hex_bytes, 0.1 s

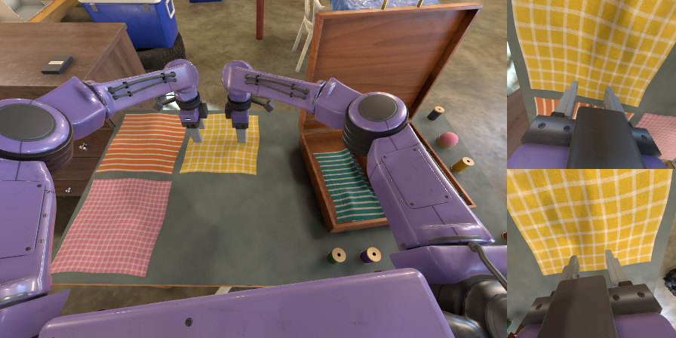R -38 535 487, 0 100 0, 2 0 100, 50. L -187 535 490, 0 100 0, -1 0 -100, 50. Base. Camera 583, 0 84 54, 100 0 0

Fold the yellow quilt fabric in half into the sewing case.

7FF80282B80080080076D8037FF82A800800800778800800800
